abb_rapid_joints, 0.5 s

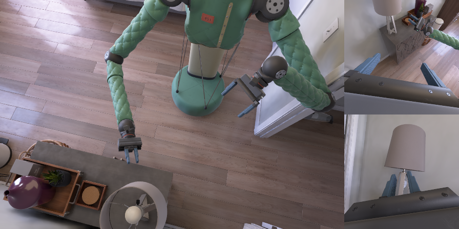R joints 30 40 -33 98 -127 -12 -26, 919 -243 228, 79 46 39, 35 -88 34, 29. L joints 53 45 -29 140 -112 88 19, 614 135 407, 56 -51 -65, -75 -64 -15, 110. Torso joints 732. Camera 1004 -33 1249, -32 -8 -94, -23 97 0
T_ROB_R: MoveAbsJ [29.7,39.6,-33.1,98.2,-127.1,-11.5,-26.2], vmax, fine, tool0;
T_ROB_R: g_MoveTo 29.0;
T_ROB_L: MoveAbsJ [53.3,45.5,-29.1,139.5,-112.5,88.2,18.8], vmax, fine, tool0;
T_ROB_L: g_MoveTo 110.0;
Set_torso [732.3];

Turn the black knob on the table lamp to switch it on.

T_ROB_R: MoveAbsJ [42.9,32.1,-46.1,76.6,-138.0,-36.1,-21.3], vmax, fine, tool0;
T_ROB_L: MoveAbsJ [53.2,45.6,-29.0,139.8,-112.5,88.2,18.9], vmax, fine, tool0;
Set_torso [733.3];
